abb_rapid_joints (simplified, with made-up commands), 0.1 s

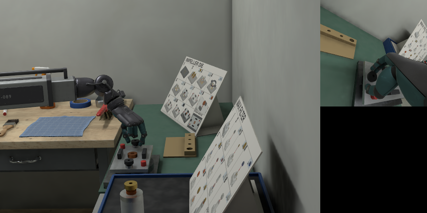R joints 19 89 60 -29 -64 53, 624 -268 988, 1 0 -100, 43 -90 1, 42, tips 15 19 122, 24 76 123, 7 76 123, -8 31 78, -18 32 70. Torso joints 700. Base. Camera -135 -1651 1573, 51 81 -28, 84 -54 -4
MoveAbsJ [18.7,88.7,60.4,-28.8,-63.5,53.2], v10, fine, tool0;
g_MoveTo 41.9;
Set_thumb [14.7,19.1,121.8];
Set_index [23.9,75.7,122.8];
Set_middle [6.8,76.1,123.2];
Set_ring [-8.3,31.4,77.7];
Set_little [-18.5,32.2,70.2];
Set_torso [699.7];
Set_base [0.0,0.0,0.0];

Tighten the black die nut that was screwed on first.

MoveAbsJ [18.9,90.0,59.7,-28.4,-64.4,52.2], v60, fine, tool0;
g_MoveTo 42.3;
Set_thumb [14.8,18.7,121.8];
Set_index [23.8,75.8,122.8];
Set_middle [6.8,76.3,123.2];
Set_ring [-8.3,31.4,77.5];
Set_little [-18.3,32.2,70.5];
Set_base [-0.1,0.1,0.0];
